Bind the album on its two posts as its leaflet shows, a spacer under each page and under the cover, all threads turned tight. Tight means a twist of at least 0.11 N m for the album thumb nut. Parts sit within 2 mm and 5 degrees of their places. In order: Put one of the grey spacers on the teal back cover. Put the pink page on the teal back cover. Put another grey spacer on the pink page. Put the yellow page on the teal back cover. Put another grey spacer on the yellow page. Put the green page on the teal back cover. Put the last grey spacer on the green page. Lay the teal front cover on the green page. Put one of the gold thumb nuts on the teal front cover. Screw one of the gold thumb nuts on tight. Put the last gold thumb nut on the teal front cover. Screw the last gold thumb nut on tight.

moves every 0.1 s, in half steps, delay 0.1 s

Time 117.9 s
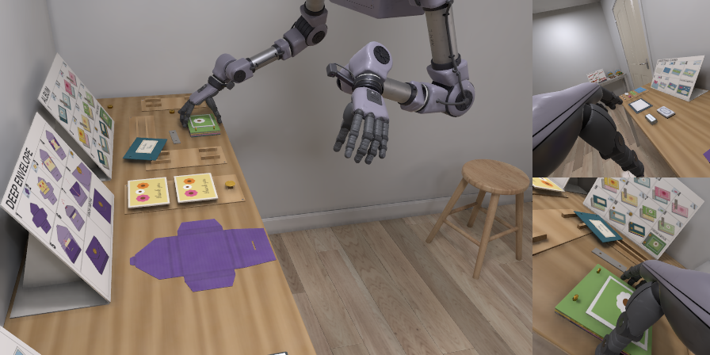C530 R447682659501600492405499470096t516480619i527612621m505612622r483612619l457616592e542603691 L544611473467587464488534593096t515512623i526395624m505394625r484394622l460398603e622610551

Rl499503496
R500496500t499501500l500501499
R500488500i500499500l500500501
R500472500l500499501
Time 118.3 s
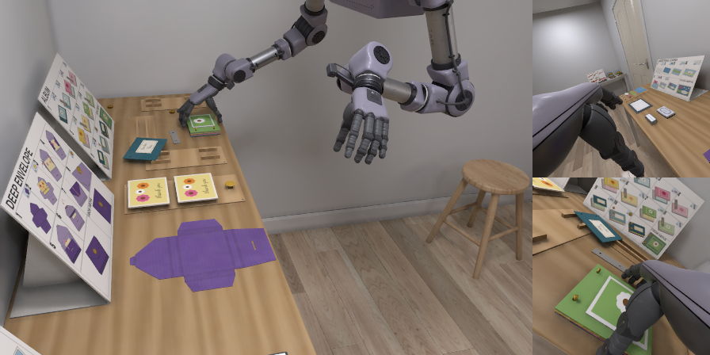C530 R447681659501600492405499470096t515480619i527613620m505614621r483614618l456619589e542603691 L544611473467587464488534593096t515512623i526395624m505394625r484394622l460398603e622610551

R500454500
R500442500l500498502
R500442500l501498502
R500456500l501498502
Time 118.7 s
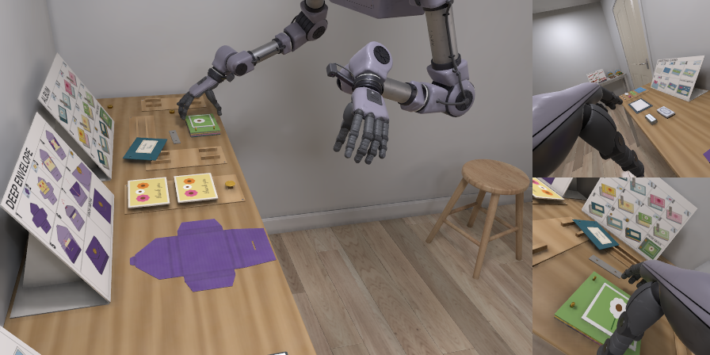C530 R447672659501600492405499470096t515481619i527612620m505614621r483614618l457617591e542598698 L544611473467587464488534593096t515512623i526395624m505394625r484394622l460398603e622610551

Rl501498502
Rl501497502
Rl501497503
hold
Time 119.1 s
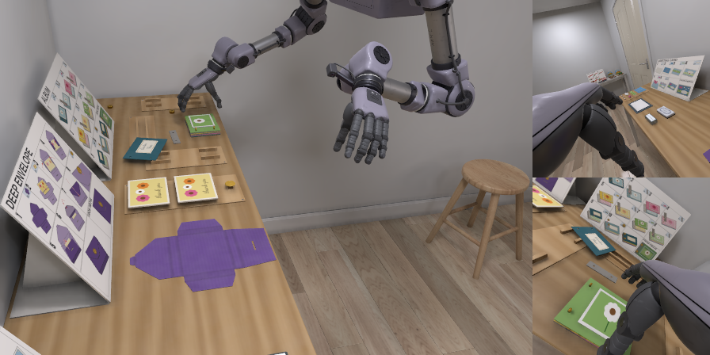C530 R447668659501600492405499470096t515481619i527612620m505614621r483614618l458614594e541596700 L544611473467587464488534593096t515512623i526395624m505394625r484394622l460398603e622610551

Rm500498501
Rt500501501i500498501m500483502r501491502l501497502
Rt500504503i499495503m500452491r504460500l505479510
Rt500507504i499494504m500440468r506433475l512445505
